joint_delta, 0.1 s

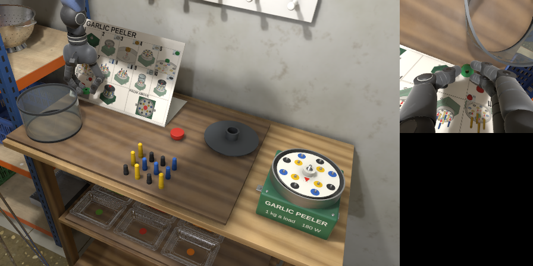R joints 80 -9 -111 87 -70 -10 55, 567 292 102, 1 1 -100, -66 75 0, 18, tips 0 -22 177, 15 18 178, -15 19 178. Torso joints 913. Camera 114 -702 752, 57 53 -63, 72 -69 7

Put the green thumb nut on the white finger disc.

R527513507526493525436485t500510497i500494498m500493498
